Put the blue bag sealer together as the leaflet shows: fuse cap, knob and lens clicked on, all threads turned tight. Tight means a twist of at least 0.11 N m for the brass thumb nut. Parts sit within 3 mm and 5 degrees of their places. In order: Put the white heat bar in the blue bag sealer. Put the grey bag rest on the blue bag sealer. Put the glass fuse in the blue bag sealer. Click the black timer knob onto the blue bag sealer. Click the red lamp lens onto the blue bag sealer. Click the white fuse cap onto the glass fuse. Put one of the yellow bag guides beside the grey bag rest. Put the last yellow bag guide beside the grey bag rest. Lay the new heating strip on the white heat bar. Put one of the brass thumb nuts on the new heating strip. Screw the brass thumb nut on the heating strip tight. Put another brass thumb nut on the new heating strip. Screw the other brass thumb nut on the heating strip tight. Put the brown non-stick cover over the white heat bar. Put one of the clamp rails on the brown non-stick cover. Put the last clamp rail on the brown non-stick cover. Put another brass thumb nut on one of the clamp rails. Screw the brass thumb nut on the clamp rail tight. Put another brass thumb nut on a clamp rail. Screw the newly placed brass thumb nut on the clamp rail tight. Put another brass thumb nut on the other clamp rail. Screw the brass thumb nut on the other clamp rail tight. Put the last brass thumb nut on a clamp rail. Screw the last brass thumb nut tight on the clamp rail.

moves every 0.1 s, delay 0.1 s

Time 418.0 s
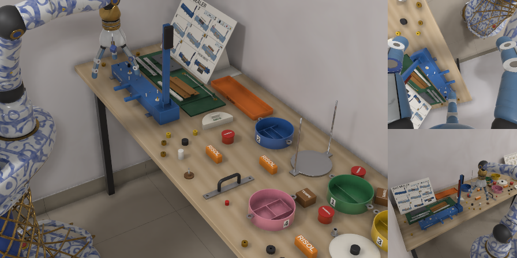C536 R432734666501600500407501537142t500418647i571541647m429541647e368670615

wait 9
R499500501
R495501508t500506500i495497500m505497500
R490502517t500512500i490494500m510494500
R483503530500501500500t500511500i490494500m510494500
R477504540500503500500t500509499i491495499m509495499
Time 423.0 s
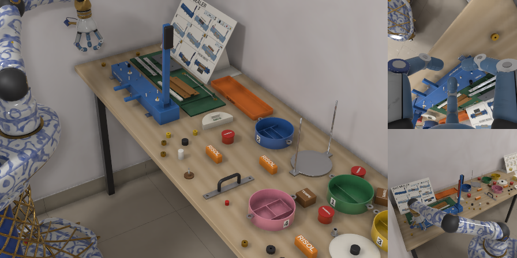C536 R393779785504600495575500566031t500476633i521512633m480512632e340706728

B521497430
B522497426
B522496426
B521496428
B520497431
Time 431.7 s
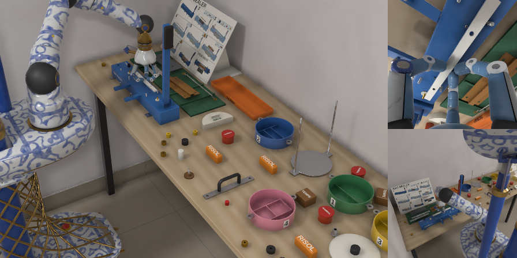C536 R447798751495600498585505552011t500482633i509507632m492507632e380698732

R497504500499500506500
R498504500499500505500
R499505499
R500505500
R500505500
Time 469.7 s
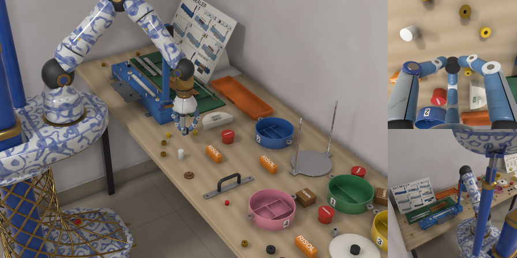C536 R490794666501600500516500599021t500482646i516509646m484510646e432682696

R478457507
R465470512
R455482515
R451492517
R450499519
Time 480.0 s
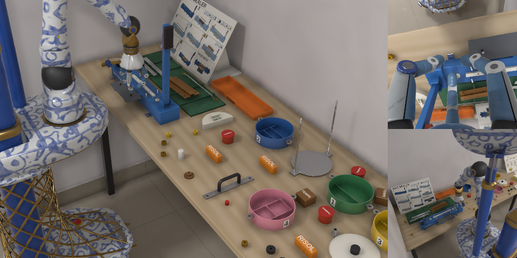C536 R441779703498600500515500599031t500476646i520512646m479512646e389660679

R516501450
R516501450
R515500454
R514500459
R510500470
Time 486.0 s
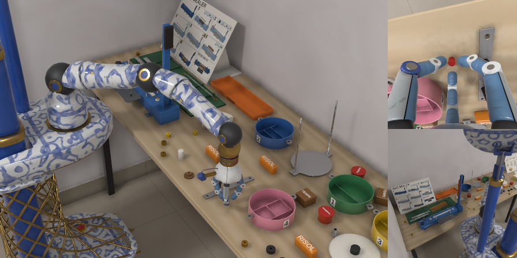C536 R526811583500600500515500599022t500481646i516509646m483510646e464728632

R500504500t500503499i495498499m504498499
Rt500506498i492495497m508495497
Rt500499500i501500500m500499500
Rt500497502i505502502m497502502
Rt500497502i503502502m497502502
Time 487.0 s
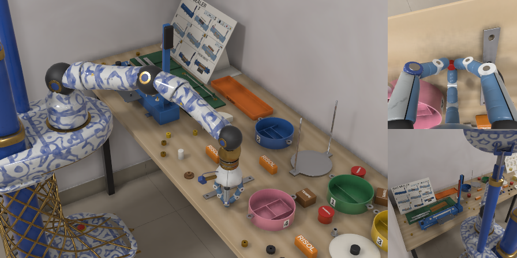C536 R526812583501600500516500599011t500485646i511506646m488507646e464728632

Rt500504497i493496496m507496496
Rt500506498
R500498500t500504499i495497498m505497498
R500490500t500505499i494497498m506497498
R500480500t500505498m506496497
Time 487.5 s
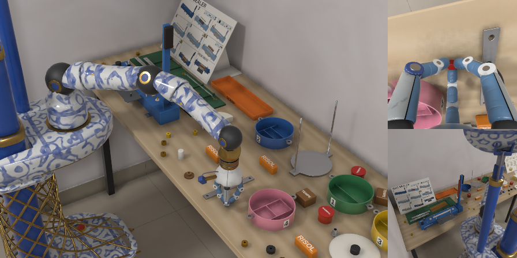C536 R526811583500600500516500599009t500486646i510506645m489506645e464727632

R500466500e498486504
R499454501i494496496
R496449505500502501500t500506497i493496496m507496496
R491451511500503501500i492495496m508495496
R484461523500504500500t500507496i492495495m509495494
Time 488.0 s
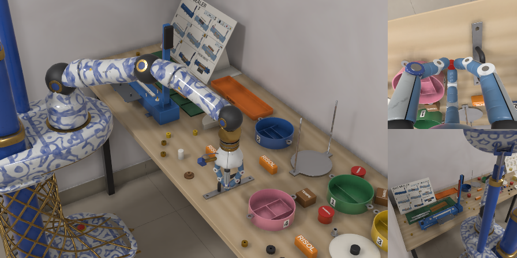C536 R525789585500600500517500598009t500486646i510506645m489506646e462713637

R476473534500506500500m509495495
R471485540500507501500e485459545
R468495543501508501500e483466544
R468499544501508501500e480470541
R468500544500508501500
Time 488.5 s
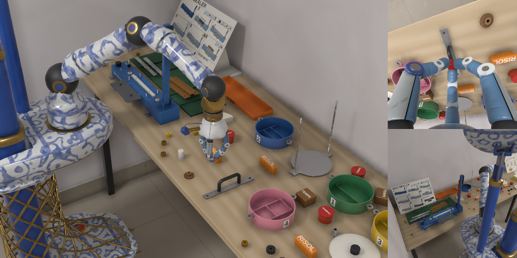C536 R511779605502600500529500596008t500486645i510505645m490506645e452690660

R468500543500509502500
R468501543500509502500
R469501544500509501500e473480529
R469500544501509501500e471481528
R468500544501509501500e469482524
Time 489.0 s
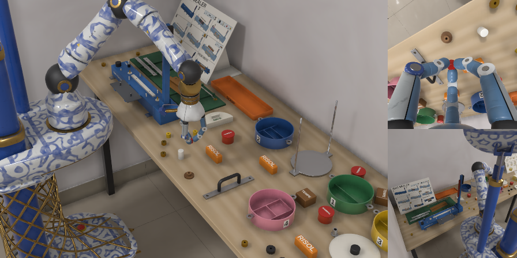C536 R493779629501600500545500589008t500486645i510505645m490506645e436677677

R468501543500509502500
R468501544500509502500
R469501544500508501500
R469501543500508501500e463488513
R469500543501509501500e463490511
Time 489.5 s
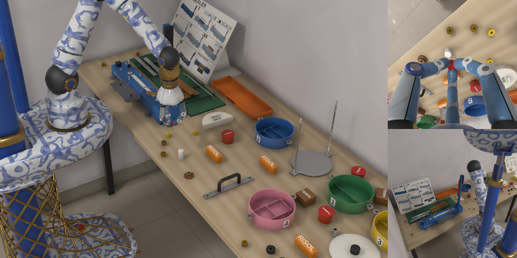C536 R476779653501600499559500581008t500486645i510505645m490506645e415668686

R469500543501509501500e463491507
R469500543500509501500
R470500544500508501500
R471501544501508501500e467497507
R473500545501509501500
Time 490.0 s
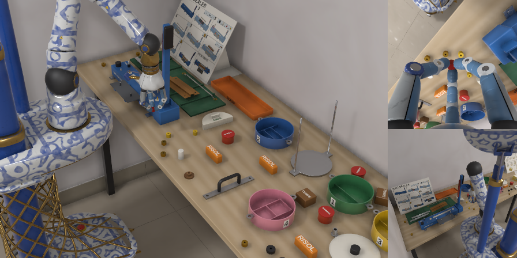C536 R458779677501600500572500570008t500486645i510505645m490506645e394664689

R475500547500509501500
R477500548500508501500
R480499548501508500500t500507497i492494495m508494495e472510520
R482499549501509500500
R483500550501509500500
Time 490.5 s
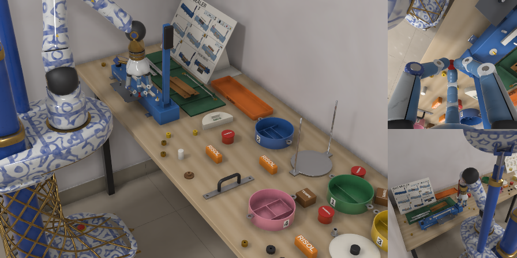C536 R445779703501600499582500557008t500486646i510505645m490506645e378669700

R484500551501509501500
R484499550501508501500
R484500551501508500500e481517518
R484500551501509500500e482519519
R484500551501509500500e485519518
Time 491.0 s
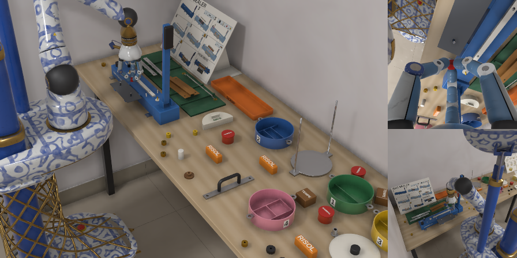C536 R435779731500600499591500542008t500486646i510505645m490506645e366678711

R484500551502508500500e487519517
R484500551502508500500e489519517
R484500551501508501500e492520517
R484500551501507501500e495520517
R484502551501506500500e497521517
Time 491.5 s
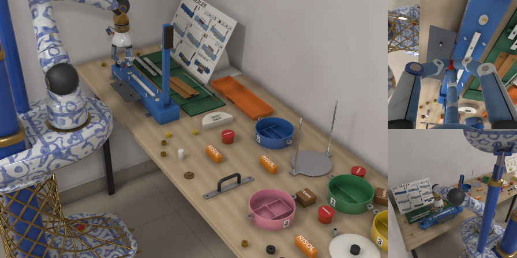C536 R425779759500600499596500526008t500486646i510505645m490506645e360690720

R484508550501505500500e500523519
R486515547501503500500e502525519
R490526535501502500500e503525518
R494535521e503523515
R498530510e502516510
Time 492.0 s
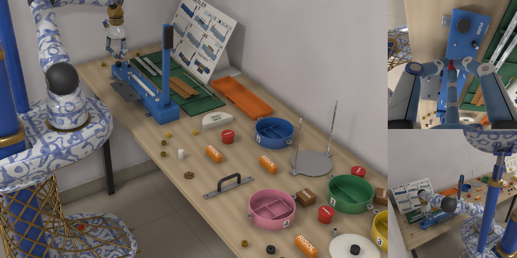C536 R417788782501600499598500519008t500486646i510505645m490506645e360703730

R500520503
R501509500
hold
hold
R500503499503500496500t500509495i490494494m510493494
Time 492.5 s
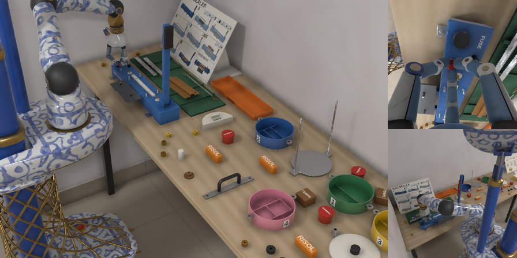C536 R417795783500600500598500519008t500486646i510505645m490506645e360706731

R500506498504500493500t500511494i488492492m512492492
R500505499503500495500t500512494i487492492m513491492
R501504500
R500506500
R500506500
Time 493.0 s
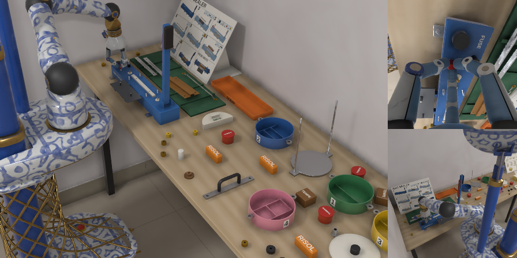C536 R417798783507600504598492519007t500486645i509505645m490505645e356706730

R500504500
hold
hold
hold
R500502500500500499500t500515492i483489489m518489488
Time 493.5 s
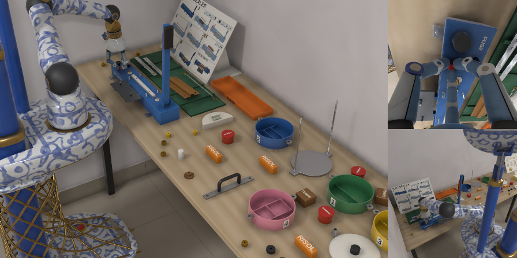C536 R417799783507600504598492519007t500486645i509505645m490505645e356706730

R500504500t500516491i482488487m519489487
R499505500
R500507500t500516491m519488487
R500508500
R500509501
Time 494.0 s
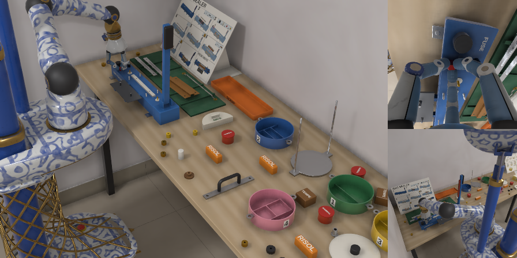C536 R417800783508600504598491519007t500487645i509505645m490506645e356707730

R500510500499500500500
R499508501t500515492i481489487m519489487
R500504501
R500501500
R500498500e498501500
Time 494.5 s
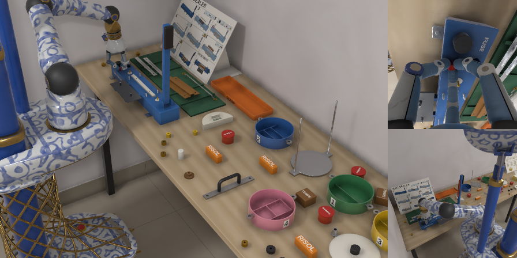C536 R417800783508600503598491519007t500487645i509506645m491506645e356707730

R500496500e498501500
hold
hold
R500500500
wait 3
R500497500t500513493i483490489m517490489
R500496500500499500500t500506498i493496496m507496496
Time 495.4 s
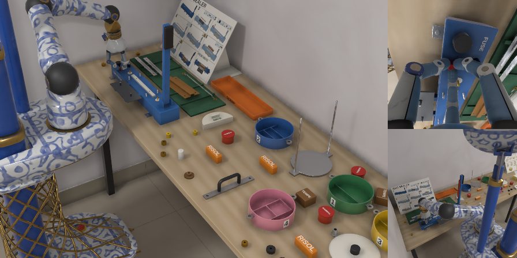C536 R417800783508600503598492519007t500487645i509505645m490506645e356707730

Rt500499500i500500499m499500500
R500495500i501501500m499501500
R500491500500501500500t500499499i501501499m499501499
R500485499t500498499i502501500m499501499
R501471497t500492501i508504501m493504501
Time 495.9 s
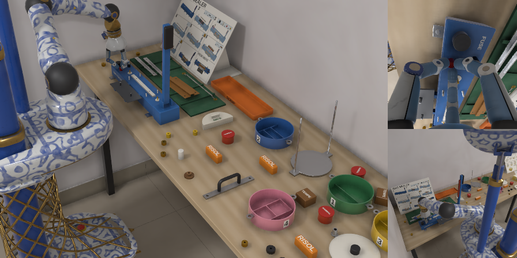C536 R417797783508600503598492519010t500486645i510506645m489507645e356705729

R502460493i509505501m492504501e499481488
R506464479i508504501e497479485
R511475464t500497501m496502501e498476482
R514486455499500501500e500477482
R515495452e502480484
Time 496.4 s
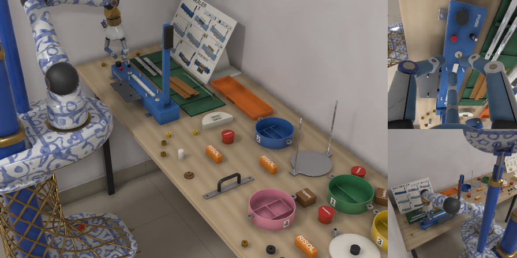C536 R421780772508600504598491519029t500477646i519511646m481511646e355692720

R515499451499500501500e504482485
R515500450e506483486
R515501451499501501500e507483487
R515501451e510484488
R515501451498500501500e511485488
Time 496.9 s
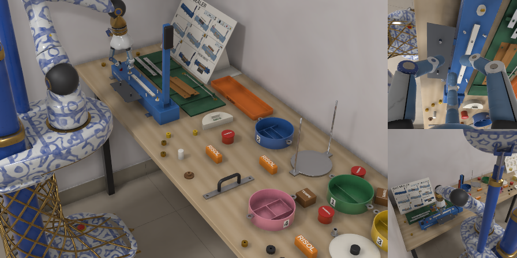C536 R429779745506600504598494519030t500477646i520511646m480512647e359682711

R515501451e513486488
R515500451e514486488
R515500450e516487489
R516501451498500501500e519488490
R517501452e522489491
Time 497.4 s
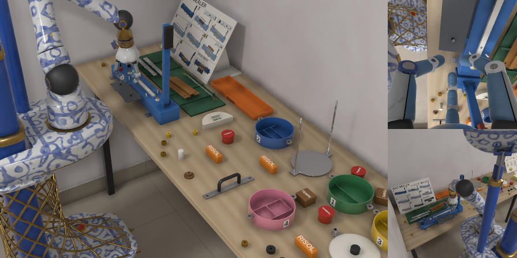C536 R438779718505600503598495519030t500477646i520511646m480512647e368673704

R519500453e525490491
R521500453499500501500e528491492
R524500454e532493492
R526500456e535494492
R528500457498501500500
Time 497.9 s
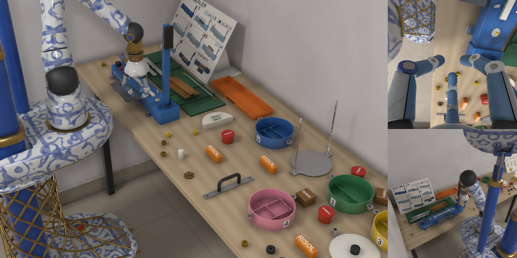C536 R450779692502600503598497520030t500477646i520511646m480512647e385668698

R530500458
R531500458498500500500
R531499458e539505496
R531499459499500500500e540508497
R530500459e540510495
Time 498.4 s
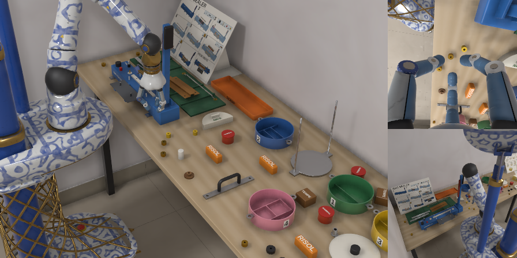C536 R466779669501600501598499519030t500477646i520511646m480512647e408669694

R530502458499500500500e541513494
R529506460
R527517464499500500500
R522527469
R515534481
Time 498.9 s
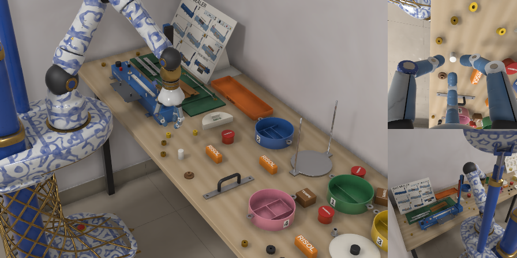C536 R482785648499600501598501519030t500477646i520511646m480512647e432678689

R507537491e526520498
R502528497
R500517500
R499508501
hold
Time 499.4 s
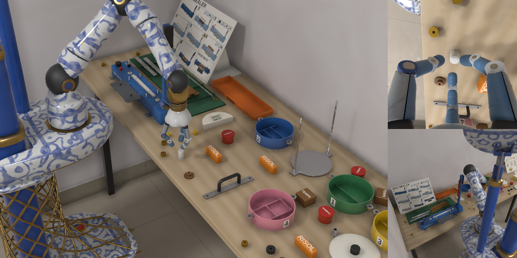C536 R485800644500600501598500519030t500477646i520511646m480512647e441685688

hold
hold
hold
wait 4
R503505499t500501500i499500500m501499500
R506510499t500503499i497498499m504498498
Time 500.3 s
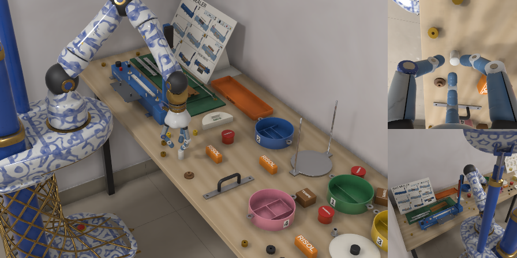C536 R486801644500600501598500519030t500477646i520511646m480512647e441686688

R505513499t500501500i499500500m501499500
R502514499
R501512499
R501509500
R500505500
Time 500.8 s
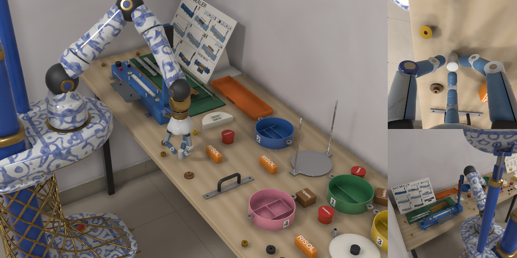C536 R487807644500600501598500519027t500478646i519511646m481511647e446690687

R500501500
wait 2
Rt500502500i499499500m502499500
Rt500505500i497498500m504498500
Rm504498500
Rt500505500i497498500m504497500
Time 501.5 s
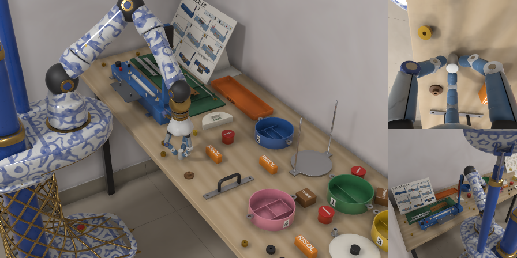C536 R487808644500600501598500519021t500482646i517510646m484509647e446690686

Rt500505500i497498500m504497500
Rt500501500i497498500m501500500
Rt500502499i497498499m504498498
Rt500506497i493496496m508495495
R500499500t500509495i490494494m512493493
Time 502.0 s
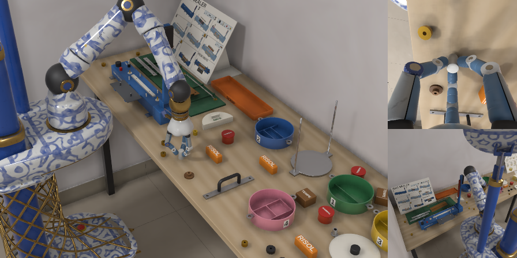C536 R487808644500600501598500519017t500484647i515509646m486508647e446690686

R500491500
R500481500t500508496m510494495
R499468500e484486506
R499456502
R494454508
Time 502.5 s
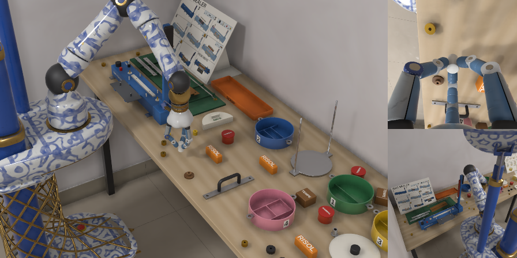C536 R487794644501600501598499519015t500485646i515508646m487508646e438683688

R487458516
R479469527
R473482535e459483513
R470492539e460487514
R468498541
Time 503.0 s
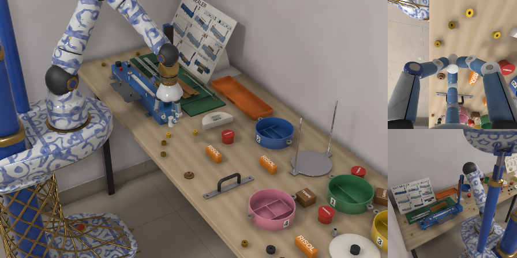C536 R475779659501600500598499519015t500485646i515508646m487508646e416671693

R468500541
R468500541
R468500541e463496507
R469500541i490496495m509493495e464499509
R470500542e465501508
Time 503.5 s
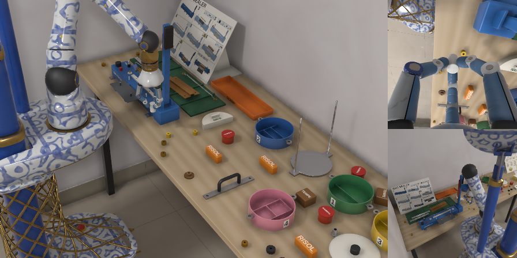C536 R457779682501600500598499519015t500485646i515508646m487508646e393667697

R472500542e467503508
R475500544e470506510
R478500546e473508511
R482500547501500501500e477509512
R485500548
